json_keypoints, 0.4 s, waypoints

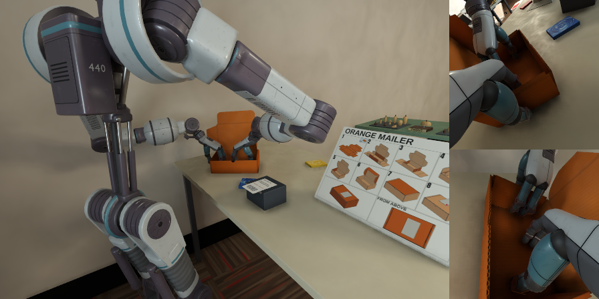R 636 -38 22, 3 1 -100, 18 98 1, 77, tips 24 8 153, 31 105 154, 6 105 154. L 579 116 27, 0 0 -100, -33 94 0, 19, tips 21 -46 154, 30 -85 155, 6 -85 155. Base. Camera -433 -581 481, 82 50 -29, 50 -86 -9
{"right": {"points": [632.2, -38.8, 142.4, 627.4, -85.9, 21.9, 644.5, 9.6, 22.9], "thumb": [23.6, 7.6, 152.6], "index": [30.8, 104.5, 154.4], "middle": [6.0, 105.5, 154.2]}, "left": {"points": [578.6, 116.2, 146.8, 572.2, 134.0, 26.7, 585.1, 97.2, 26.9], "thumb": [21.4, -46.0, 154.1], "index": [29.7, -85.4, 154.9], "middle": [6.0, -85.3, 154.8]}, "base": [0.0, 0.0, 0.000]}

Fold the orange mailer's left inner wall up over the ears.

{"right": {"points": [631.6, -41.3, 121.5, 627.8, -86.5, 1.1, 644.2, 5.1, 2.1], "thumb": [21.1, 11.7, 152.9], "index": [29.3, 104.1, 154.0], "middle": [5.9, 105.3, 154.9]}, "left": {"points": [581.2, 117.5, 143.7, 577.4, 125.9, 23.6, 584.1, 107.0, 23.8], "thumb": [23.4, -62.2, 147.9], "index": [29.7, -73.7, 151.8], "middle": [6.0, -79.6, 152.7]}, "base": [0.0, 0.1, 0.001]}
